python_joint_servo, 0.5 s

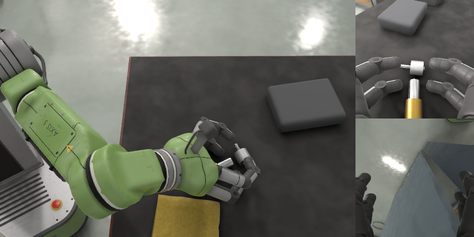R joints 46 78 33 5 112 157 -24, 499 -628 162, 0 0 -100, 0 100 0, 126, tips 18 -74 147, 18 74 147, -18 74 147, -18 -74 147. L joints 11 44 29 31 -23 -105 -165, 673 522 20, 3 85 -53, 100 -3 0, 36, tips 18 26 131, 18 -26 130, -18 -25 130, -18 25 130. Torso joints 785. Camera 884 293 590, -48 27 -84, 52 86 -2
right.servo_j([0.804, 1.368, 0.575, 0.084, 1.956, 2.743, -0.420])
right.gripper.move(0.126)
right.move_thumb(0.018, -0.074, 0.147)
right.move_index(0.018, 0.074, 0.147)
right.move_middle(-0.018, 0.074, 0.147)
right.move_ring(-0.018, -0.074, 0.147)
left.servo_j([0.191, 0.764, 0.512, 0.539, -0.398, -1.831, -2.886])
left.gripper.move(0.036)
left.move_thumb(0.018, 0.026, 0.131)
left.move_index(0.018, -0.026, 0.130)
left.move_middle(-0.018, -0.025, 0.130)
left.move_ring(-0.018, 0.025, 0.130)
torso.move(0.785)

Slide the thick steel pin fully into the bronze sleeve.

left.servo_j([0.199, 0.767, 0.509, 0.538, -0.402, -1.817, -2.895])
left.gripper.move(0.030)
left.move_thumb(0.018, 0.023, 0.131)
left.move_index(0.018, -0.023, 0.130)
left.move_middle(-0.018, -0.023, 0.130)
left.move_ring(-0.018, 0.023, 0.130)
